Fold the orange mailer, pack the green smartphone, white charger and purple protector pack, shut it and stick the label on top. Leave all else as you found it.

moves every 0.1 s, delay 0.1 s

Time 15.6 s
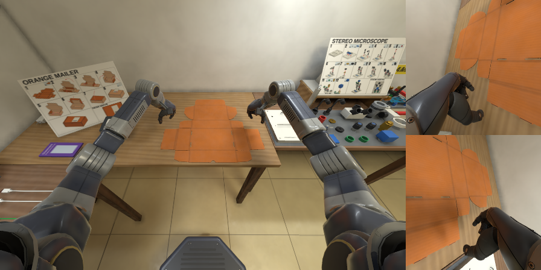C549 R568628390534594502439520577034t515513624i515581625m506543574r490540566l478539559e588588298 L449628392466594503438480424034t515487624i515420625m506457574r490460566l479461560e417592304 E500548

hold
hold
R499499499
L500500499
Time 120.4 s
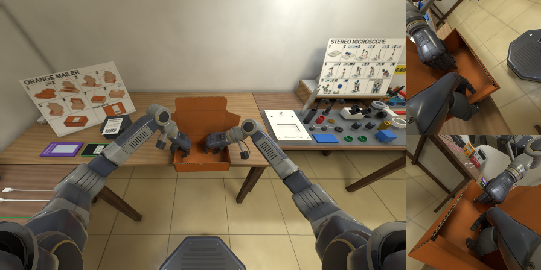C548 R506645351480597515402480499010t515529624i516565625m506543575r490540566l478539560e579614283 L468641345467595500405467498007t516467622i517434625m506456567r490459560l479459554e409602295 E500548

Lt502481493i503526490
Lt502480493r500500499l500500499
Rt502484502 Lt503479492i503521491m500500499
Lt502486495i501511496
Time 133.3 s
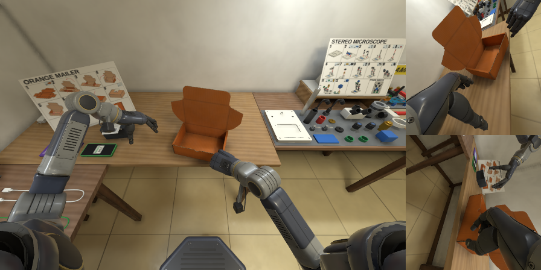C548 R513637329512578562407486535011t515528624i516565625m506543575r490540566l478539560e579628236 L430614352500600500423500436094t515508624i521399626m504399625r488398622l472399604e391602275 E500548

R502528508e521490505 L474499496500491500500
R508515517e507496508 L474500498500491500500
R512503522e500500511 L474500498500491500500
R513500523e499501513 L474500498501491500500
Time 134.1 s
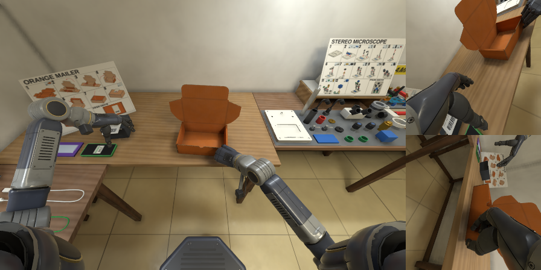C548 R522643346512578561407487535012t515528624i515565625m506543575r490540566l478539560e585625247 L408615351500600501442501419094t515508624i521399626m504399625r488398622l472399604e387602266 E500548

R513495514e509494511 L474500499500491500500
R510486488 L474500499500491500500
R512479471498503502500 L474499499501491500500
R521479474494507504500 L474499498501491500500
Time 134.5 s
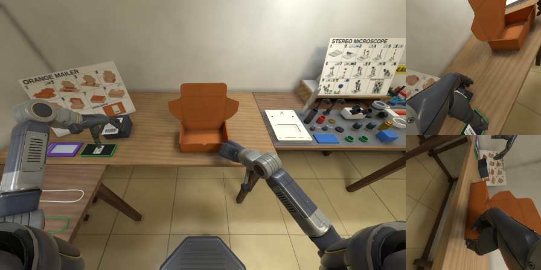C549 R527638344512579560408486537012t515528624i515565625m506543575r490540566l478539560e588623245 L397615351501600501453501412094t515508624i521399626m504399625r488398622l472399604e385602263 E500548

R530482484490510505500 L475500499500491500500
R534484490488512506500 L475500500500491501500
R535484491488512507500 L475500500500491501500
R535483490488512506500 L474500499500491500500
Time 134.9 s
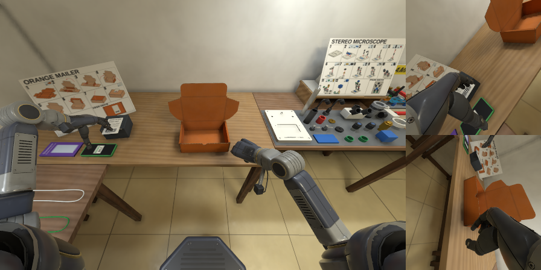C549 R541631338513588545417485554012t515528624i515565625m506543575r490540566l478539560e592621242 L385616352500600501466501406094t515508624i521399626m504399625r488398622l472399604e384601261 E500548

R535483490488512506500 L474499499501491500500e495495497
R535484491489512506500 L474499500501491500500e495494497
R536484492489512506500 L475501500500491500500
R536484492488511506500 L476502500500491501500
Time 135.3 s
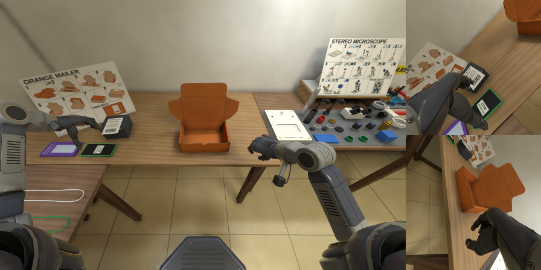C548 R556624333511596527429488570012t515528624i515565625m506543575r490540566l478539560e597617242 L373616352501600501479502402094t515508624i521399626m504399625r488398622l472399604e383599260 E500548

R535484491488511506500 L478504501500491501500
R535484491489512506500 L481509503501491500500
R536485491489512506500 L485515506501492500500
R536485491489511506500e517480501 L490519508501492500500
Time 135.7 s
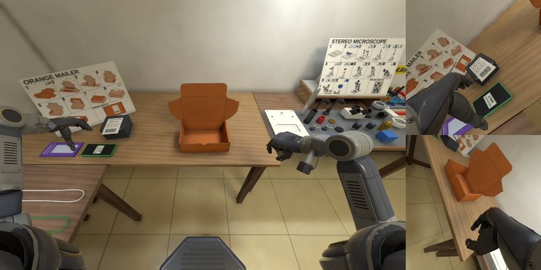C548 R573617328503600507445496584012t515528624i515565625m506543575r490540566l478539560e604610243 L364621355501600502494502400094t515508624i521399626m504399625r488398622l472399604e383600261 E500548

R530487493490509505500 L494518507501494501500
R516493496495505502500 L498510503500497501500
R504498498499502500500 L500502500500499500500
hold
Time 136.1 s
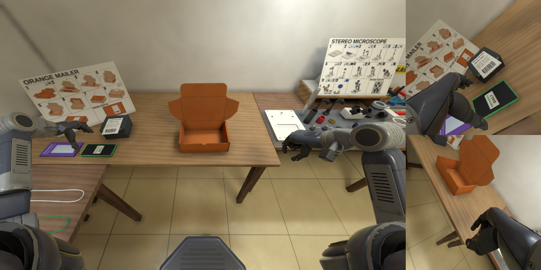C548 R579614326500600500451500587012t515528624i515565625m506543575r490540566l478539560e608606243 L363625356500600502498502400094t515508624i521399626m504399625r488398622l472399604e384602261 E500548

R500500499500500500500 L500499499
R500500499
hold
R501500499 L501499500
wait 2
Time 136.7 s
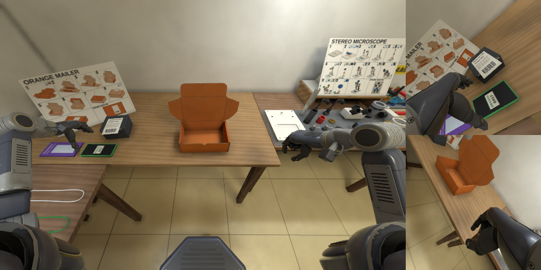C548 R579614326500600500451500587012t515528624i515565625m506543575r490540566l478539560e608606243 L363625356500600502498502400094t515508624i521399626m504399625r488398622l472399604e384602261 E500548

L500512500
L500526501
L500533502
L500531502e506508498
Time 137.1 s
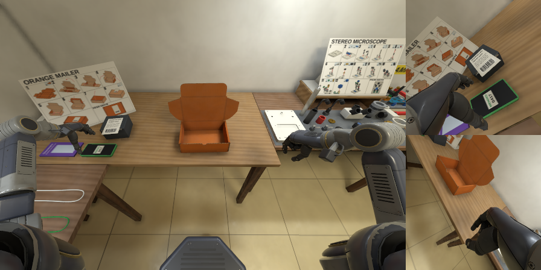C548 R579614326500600500451500587012t515528624i515565625m506543575r490540566l478539560e608606243 L363635357500600502498502400094t515508624i521399626m504398625r488398622l472399604e387605261 E500548

L501527501
L500521500
L501517500
L500513500
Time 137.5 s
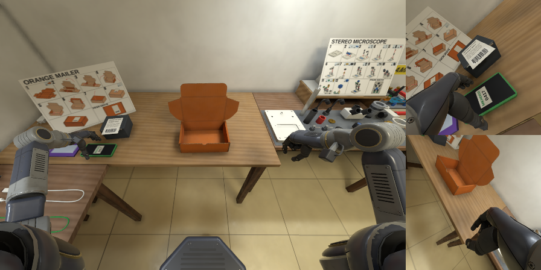C548 R579614326500600500451500587012t515528624i515565625m506543575r490540566l478539560e608606243 L363644358500600502498502400094t515508624i521399626m504398625r488398622l472399604e389608261 E500548

L500508499
hold
hold
Lt500492500i500508500m500509500r500508500l501504502
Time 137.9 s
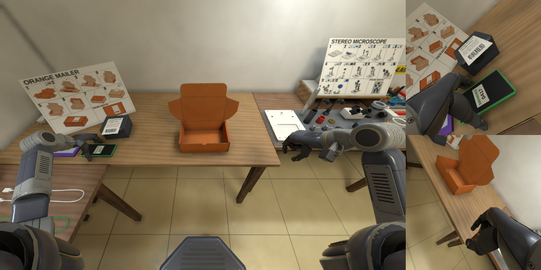C548 R579614326500600500451500587012t515528624i515565625m506543575r490540566l478539560e607606243 L363647358500600502498502400094t515508624i521399626m504399625r488398622l472399604e389608261 E500548

Lt500488500i500511500m500513500r500511500l501506503
Lt500488500i500510499m500513500r500511500l501507503
Lt500487500i501501499m500512500r500511500l500509503
R500500499 Lt500486500i501494499m500505500r500504500l500509502
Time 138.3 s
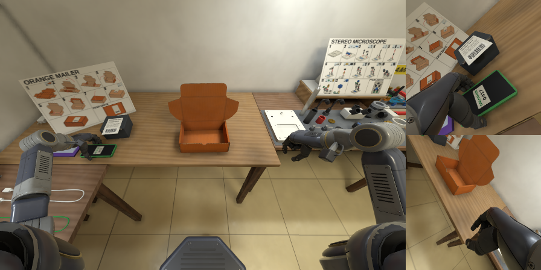C548 R579614326500600500451500587012t515528624i515565625m506543575r490540566l478539560e607606243 L363646358500600502498502400074t515500624i521410625m504412625r488411622l473407608e389608261 E500548

Lt500496500i500501500m499500500r500505500l500507501
Lt500485501i500510501m500503500r500501500
Lt501473499i499518500m500507499r500503500
Lt502463497i500518499m500510499r500504500
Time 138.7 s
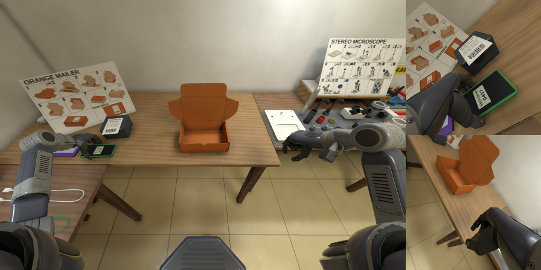C548 R579614326500600500451500587012t515528624i515565625m506543575r490540566l478539560e607606243 L363646358500600502498502400071t515499624i521413625m504413625r488413622l473414609e389608261 E500548

Li500515499
Lt502463496i500516499m500510499l500502500
Lr500504500
L501501500
L501500499
L501498499
L501497498
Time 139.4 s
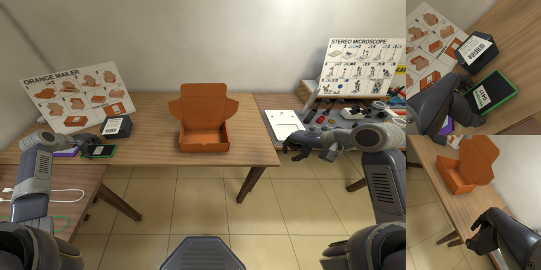C548 R579614326500600500451500587012t515528624i515565625m506543575r490540566l478539560e608606242 L363646358500600502498502400070t515498624i521413625m504413625r488413622l473416609e389608261 E500548

L500493496
L500488492
L500484489
L500484489t500464496m501510499
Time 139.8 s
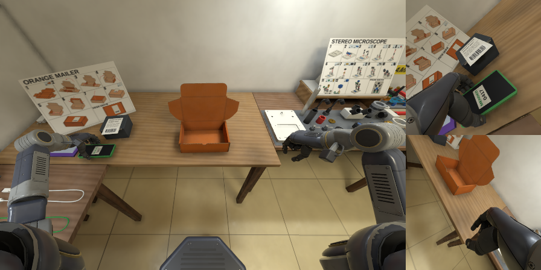C548 R579614326500600500451500587012t515528624i515565625m506543575r490540566l478539560e608606242 L363642355500600502498502400070t516498624i521412625m504413625r488413622l473416609e389609258 E500548

L500487491
hold
hold
hold
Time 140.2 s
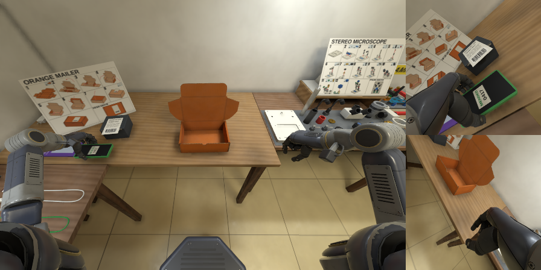C548 R579614326500600500451500587012t515528624i515565625m506543575r490540566l478539560e608606242 L363640353500600502498502400070t515498624i521412625m504413625r488413622l473416609e389609257 E500548

L505476500
L511455501e489486504
L519450502500499500500e488484505
L527457503
